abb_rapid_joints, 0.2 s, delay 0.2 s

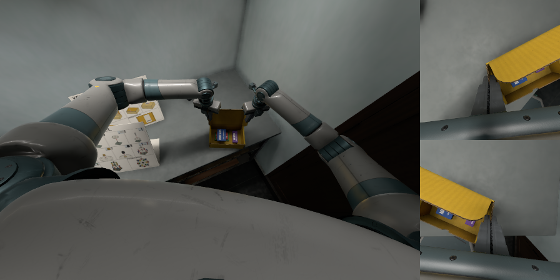R joints 45 24 -60 89 47 -87 27, 631 -115 166, 12 9 -99, 42 -91 -3, 1. L joints 61 28 -88 94 57 -74 59, 604 101 166, 14 -6 -99, -19 -98 4, 1. Torso joints 930. Base. Camera 118 11 874, 44 8 -90, 18 -98 0
T_ROB_R: MoveAbsJ [45.3,24.0,-60.0,88.9,47.2,-87.1,27.1], vmax, fine, tool0;
T_ROB_R: g_MoveTo 1.5;
T_ROB_L: MoveAbsJ [60.7,28.1,-87.8,94.4,56.7,-74.3,58.7], vmax, fine, tool0;
T_ROB_L: g_MoveTo 1.5;
Set_torso [929.9];
Set_base [0.0,0.0,0.0];

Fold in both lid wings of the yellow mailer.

T_ROB_R: MoveAbsJ [37.4,24.3,-60.1,100.7,28.1,-87.3,54.8], vmax, fine, tool0;
T_ROB_R: g_MoveTo 0.0;
T_ROB_L: MoveAbsJ [55.7,24.8,-89.0,102.0,36.9,-83.8,90.8], vmax, fine, tool0;
T_ROB_L: g_MoveTo 0.0;
Set_base [0.2,0.0,0.0];
